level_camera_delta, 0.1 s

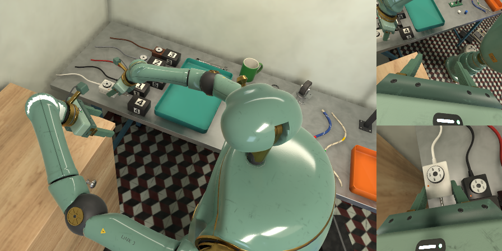R -202 1031 982, -57 79 23, 37 0 93, 55. L -165 790 609, 60 70 39, 55 0 -84, 80. Camera 1092, 10 78 62, 99 -12 0

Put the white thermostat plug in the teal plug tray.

R512454498500506500490 L500500500
